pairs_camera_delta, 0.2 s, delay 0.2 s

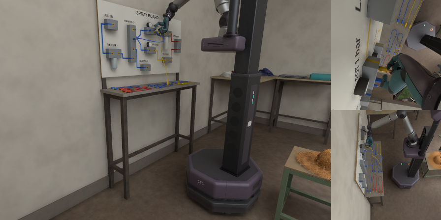R -80 -616 1532, -83 45 -32, 33 87 37, 5, tips 18 33 106, 18 62 108, 6 44 70, -10 40 64, -21 39 57. Base. Camera 996, 2 -97 -25

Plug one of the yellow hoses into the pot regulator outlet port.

position x=+10 y=+4 z=+0 rotation rx=+4.0 ry=-3.1 rz=+3.8 grip=+5 thumb thumb_x=+0 thumb_y=-4 thumb_z=+0 index index_x=+0 index_y=+3 index_z=+0 middle middle_x=+0 middle_y=+0 middle_z=+8 ring ring_x=+0 ring_y=+0 ring_z=+2 little little_x=+0 little_y=-1 little_z=+3 | base forward=+0 left=+0 turn_left=+0.0
